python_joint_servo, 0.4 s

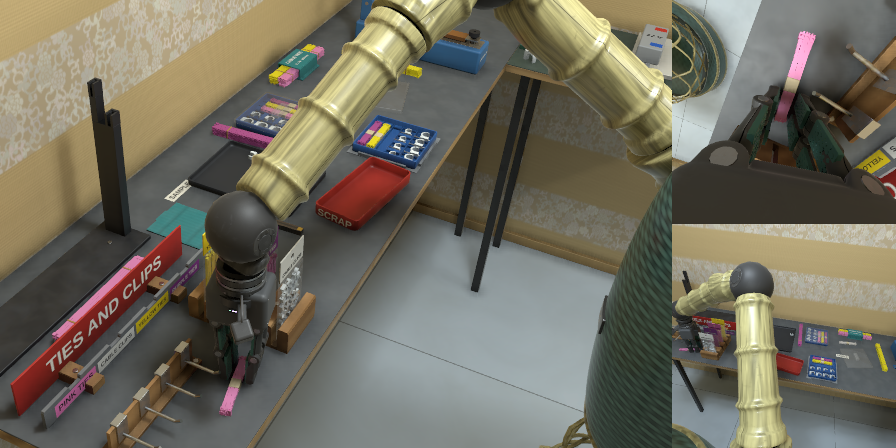R joints 130 -8 51 90 -40 -57 148, 660 251 21, 0 0 -100, 99 15 0, 22. Torso joints 432. Base. Camera 343 949 841, 22 -77 -60, -94 -33 8
arm.servo_j([2.266, -0.133, 0.895, 1.567, -0.705, -0.999, 2.590])
arm.gripper.move(0.022)
torso.move(0.432)
base.move(0.000, 0.000, 0.000)

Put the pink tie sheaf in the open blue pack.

arm.servo_j([2.265, -0.139, 0.892, 1.562, -0.703, -1.005, 2.589])
arm.gripper.move(0.010)
